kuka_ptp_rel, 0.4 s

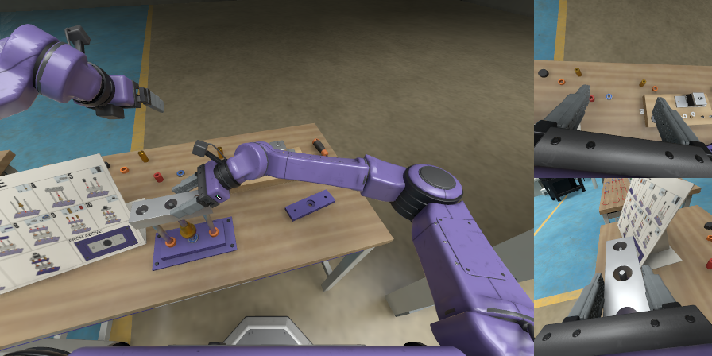R joints 85 16 91 96 116 41 -56, 398 209 230, -22 88 -42, 97 25 -1, 56. L joints 161 59 38 111 71 70 30, 574 311 371, 71 5 -71, 7 -100 0, 94. Torso joints 683. Base. Head 0 50. Camera 128 1 635, 64 0 -77, 0 -100 0

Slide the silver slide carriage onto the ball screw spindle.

R: PTP_REL {A1 -5.09, A2 -0.42, A3 -1.69, A4 -1.32, A5 -1.24, A6 -1.83, A7 -3.63}
R: GRIP(45.8)
